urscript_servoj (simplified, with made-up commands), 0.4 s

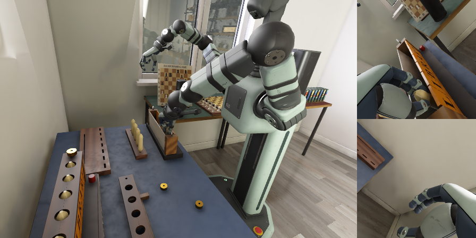R joints 168 55 39 102 69 -19 -50, 472 -350 291, 0 0 -100, 100 1 0, 33, tips 13 16 105, 20 62 106, 6 62 105, -8 33 56. L joints 139 21 29 117 -5 -18 -65, 417 27 106, -6 -7 -100, -24 97 -5, 9, tips 12 -30 104, 20 -53 106, 4 -51 104, -8 -34 50. Torso joints 505. Base. Camera 562 669 463, -25 -88 -41, -97 23 10
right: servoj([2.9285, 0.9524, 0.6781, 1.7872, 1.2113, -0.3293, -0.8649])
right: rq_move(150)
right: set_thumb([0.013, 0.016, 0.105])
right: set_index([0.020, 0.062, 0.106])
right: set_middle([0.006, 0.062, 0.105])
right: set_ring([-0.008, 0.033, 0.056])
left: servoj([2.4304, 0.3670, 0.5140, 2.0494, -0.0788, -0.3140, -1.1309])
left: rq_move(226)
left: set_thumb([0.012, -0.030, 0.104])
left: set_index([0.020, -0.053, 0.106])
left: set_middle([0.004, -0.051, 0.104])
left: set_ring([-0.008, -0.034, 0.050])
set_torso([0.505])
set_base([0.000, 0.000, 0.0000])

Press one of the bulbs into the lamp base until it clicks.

right: servoj([2.9324, 0.9519, 0.6789, 1.7864, 1.2145, -0.3321, -0.8659])
right: set_thumb([0.013, 0.016, 0.104])
right: set_middle([0.005, 0.063, 0.105])
left: servoj([2.4465, 0.3594, 0.5217, 2.0519, -0.0663, -0.3280, -1.1086])
left: rq_move(255)
left: set_thumb([0.015, -0.047, 0.097])
left: set_index([0.018, -0.040, 0.102])
left: set_middle([0.005, -0.043, 0.101])
left: set_ring([-0.008, -0.035, 0.048])
set_base([0.000, 0.000, -0.0001])
